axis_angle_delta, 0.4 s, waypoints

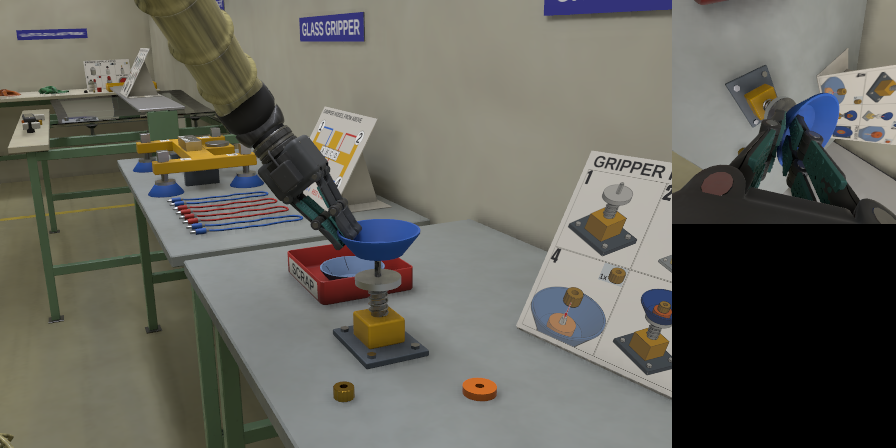R 736 -85 176, 56 -26 -79, 71 -35 62, 9. Camera 585 -1044 458, 14 95 -27, 99 -15 -3

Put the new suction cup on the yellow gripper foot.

position: -0.3 -0.2 -0.3; rotation: -0.42 0.69 -0.59 0.3; gripper: 0.0
